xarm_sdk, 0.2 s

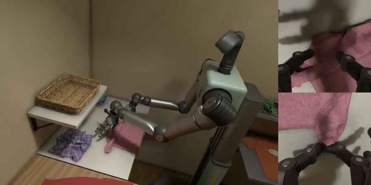R 588 -189 824, 30 1 -95, 95 2 30, 0, tips 0 -11 143, 23 78 145, 0 6 143, -23 78 145. L 641 14 866, 16 -8 -98, -57 -82 -2, 35, tips 0 27 145, 23 -103 129, 0 -25 147, -23 -101 131. Base. Camera 309 959 1833, 14 -83 -53, -96 -25 13
right.set_servo_cartesian([588.0, -188.7, 823.5, 162.5, 0.0, 91.2])
right.set_gripper_position(0)
right.move_thumb(0.0, -11.0, 142.9)
right.move_index(23.0, 77.8, 145.0)
right.move_middle(0.0, 5.9, 142.5)
right.move_ring(-23.0, 77.7, 144.9)
left.set_servo_cartesian([640.7, 14.2, 865.7, -178.8, -10.1, -34.9])
left.set_gripper_position(235)
left.move_thumb(0.0, 27.0, 145.0)
left.move_index(23.0, -102.8, 128.8)
left.move_middle(0.0, -25.5, 146.5)
left.move_ring(-23.0, -100.8, 130.8)
base.move(0.0, 0.0, 0.0)

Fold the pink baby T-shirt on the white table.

right.set_servo_cartesian([588.3, -188.8, 823.2, 162.6, 0.0, 91.2])
right.move_thumb(0.0, 11.7, 130.4)
right.move_index(23.0, 77.9, 144.9)
right.move_middle(0.0, -24.8, 122.3)
right.move_ring(-23.0, 77.4, 145.0)
left.set_servo_cartesian([640.8, 11.9, 855.7, -178.8, -10.1, -34.9])
left.set_gripper_position(239)
left.move_thumb(0.0, 27.4, 145.1)
left.move_index(23.0, -102.7, 128.5)
left.move_middle(0.0, -26.5, 146.9)
left.move_ring(-23.0, -102.8, 128.9)
base.move(-0.2, 0.0, 0.0)
